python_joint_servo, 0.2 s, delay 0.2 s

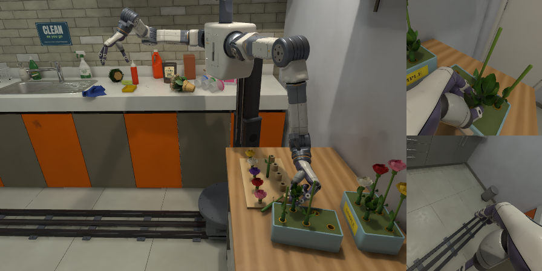R joints 91 30 -70 95 -120 93 -121, 617 -96 440, 0 0 -100, 100 0 0, 96, tips 15 -12 123, 21 106 124, 4 106 125, -13 107 122, -28 104 102. L joints -29 99 -65 85 -32 -48 -103, 199 801 108, 74 22 -64, 31 -95 3, 1, tips 15 -35 124, 16 -57 125, 7 -45 63, -10 -43 56, -22 -42 51. Torso joints 866. Camera 708 1282 670, -33 -83 -45, -92 38 -2
right.servo_j([1.597, 0.518, -1.217, 1.661, -2.097, 1.628, -2.111])
right.gripper.move(0.096)
right.move_thumb(0.015, -0.012, 0.123)
right.move_index(0.021, 0.106, 0.124)
right.move_middle(0.004, 0.106, 0.125)
right.move_ring(-0.013, 0.107, 0.122)
right.move_little(-0.028, 0.104, 0.102)
left.servo_j([-0.500, 1.722, -1.135, 1.477, -0.551, -0.845, -1.803])
left.gripper.move(0.001)
left.move_thumb(0.015, -0.035, 0.124)
left.move_index(0.016, -0.057, 0.125)
left.move_middle(0.007, -0.045, 0.063)
left.move_ring(-0.010, -0.043, 0.056)
left.move_little(-0.022, -0.042, 0.051)
torso.move(0.866)

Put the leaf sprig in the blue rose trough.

left.servo_j([-0.494, 1.689, -1.121, 1.450, -0.552, -0.837, -1.825])
left.gripper.move(0.000)
left.move_thumb(0.017, -0.047, 0.120)
left.move_index(0.018, -0.045, 0.121)
left.move_middle(0.007, -0.045, 0.062)
left.move_ring(-0.010, -0.043, 0.055)
left.move_little(-0.021, -0.042, 0.051)
